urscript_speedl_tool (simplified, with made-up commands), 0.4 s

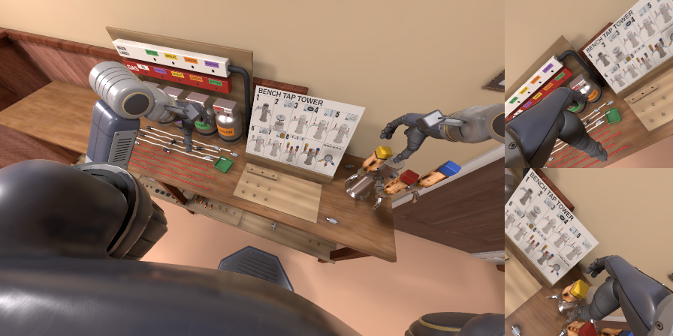R 394 368 304, 0 100 1, 7 -1 100, 69, tips 15 5 125, 24 89 126, 6 88 126, -10 41 66, -22 39 59. L -161 376 358, 0 100 0, -33 0 -94, 96, tips 15 12 123, 21 -106 124, 4 -106 125, -13 -107 122, -28 -104 102. Base. Camera 1507, 0 85 53, 100 0 0

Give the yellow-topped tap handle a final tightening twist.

right: speedl(in_tool([-0.090, -0.145, -0.039, 0.00, -0.01, 0.47]), a=5)
right: rq_move(68)
right: set_thumb([0.000, 0.000, 0.000])
right: set_index([0.000, 0.000, 0.000])
right: set_middle([0.000, 0.000, 0.000])
right: set_ring([0.000, 0.000, 0.000])
right: set_little([0.000, 0.000, 0.000])
left: speedl(in_tool([-0.001, 0.000, 0.000, 0.00, 0.00, 0.00]), a=5)
left: rq_move(0)
left: set_thumb([0.000, 0.000, 0.000])
left: set_index([0.000, 0.000, 0.000])
left: set_middle([0.000, 0.000, 0.000])
left: set_ring([0.000, 0.000, 0.000])
left: set_little([0.000, 0.000, 0.000])
set_base([0.000, 0.000, 0.000])
